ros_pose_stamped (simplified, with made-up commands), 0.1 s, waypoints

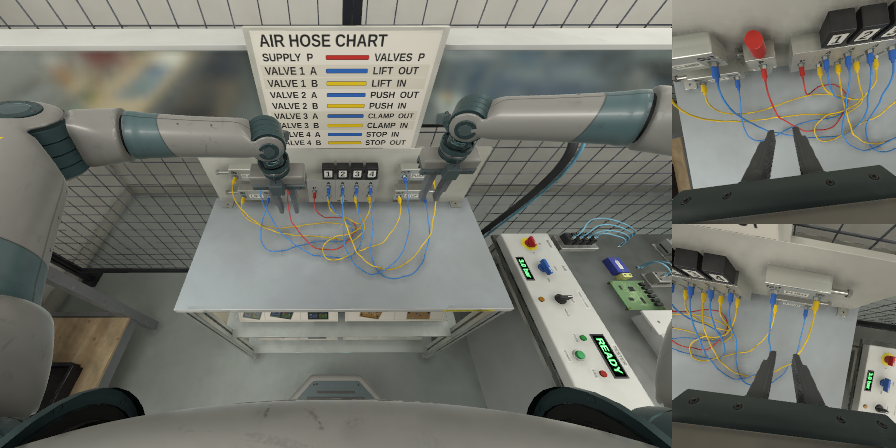R 628 -267 211, 14 -1 -99, 1 -100 1, 29. L 612 136 176, 13 -2 -99, 0 -100 2, 32. Base. Head 0 53. Camera 131 -1 735, 60 0 -80, 0 -100 0
right_pose: {position: {x: 0.6283, y: -0.2674, z: 0.2110}, orientation: {x: 0.998, y: 0.005, z: 0.069, w: 0.005}}
right_gripper: {position: 0.0293}
left_pose: {position: {x: 0.6116, y: 0.1362, z: 0.1765}, orientation: {x: 0.998, y: 0.002, z: 0.068, w: 0.008}}
left_gripper: {position: 0.0322}
base: {forward: 0.0000, left: 0.0000, turn_left: 0.000}
head: {pan: -0.001, tilt: 0.920}

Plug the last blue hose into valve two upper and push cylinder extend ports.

right_pose: {position: {x: 0.5916, y: -0.3105, z: 0.2064}, orientation: {x: 0.998, y: 0.005, z: 0.066, w: 0.006}}
right_gripper: {position: 0.0373}
left_pose: {position: {x: 0.5840, y: 0.2269, z: 0.1847}, orientation: {x: 0.998, y: 0.001, z: 0.064, w: 0.009}}
left_gripper: {position: 0.0382}
base: {forward: 0.0002, left: 0.0001, turn_left: 0.000}
head: {pan: -0.002, tilt: 0.913}
